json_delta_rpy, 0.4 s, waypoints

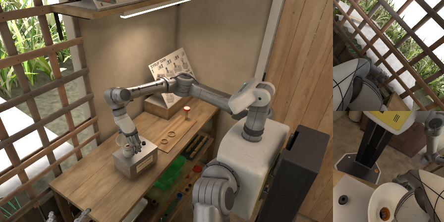R 558 122 983, 17 -3 -98, -96 21 -18, 104, tips 8 -20 128, 25 122 129, 6 123 130, -12 123 126. L 448 517 986, 66 -72 -21, -70 -70 16, 104, tips 9 10 133, 25 -112 135, 7 -113 135, -11 -113 131. Base. Camera -96 691 1728, 51 -66 -56, -79 -61 1

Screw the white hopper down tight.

{"right": {"position": {"x": 4.0, "y": 2.2, "z": 0.7}, "rotation": {"roll": -0.9, "pitch": 0.1, "yaw": 33.9}, "thumb": {"thumb_x": 1.0, "thumb_y": 8.4, "thumb_z": 5.2}, "index": {"index_x": 0.0, "index_y": -8.5, "index_z": 5.2}, "middle": {"middle_x": 0.0, "middle_y": -8.1, "middle_z": 5.2}, "ring": {"ring_x": 0.0, "ring_y": -8.1, "ring_z": 4.2}}, "left": {"position": {"x": -0.1, "y": 0.2, "z": 0.0}}, "base": {"forward": 0.1, "left": 0.2, "turn_left": 0.0}}
